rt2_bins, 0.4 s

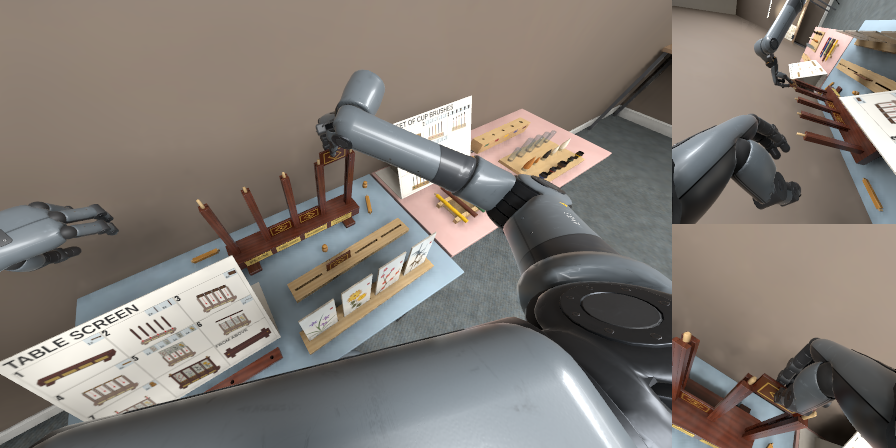R 647 -111 323, 5 -1 -100, 96 27 5, 0, tips 16 39 124, 24 54 125, 6 55 124, -14 43 56. L 398 353 399, 56 10 -82, -49 84 -23, 44, tips 16 -16 123, 26 -77 125, 6 -77 125, -13 -41 67. Base. Head -12 55. Camera 121 -14 722, 56 -12 -82, -21 -98 0

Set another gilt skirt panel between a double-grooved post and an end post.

0 129 126 94 134 129 128 254 128 128 128 128 128 128 128 128 128 128 128 128 128 128 128 128 128 128 136 128 128 128 128 128 128 128 128 128 128 128 128 128 128 128 128 128
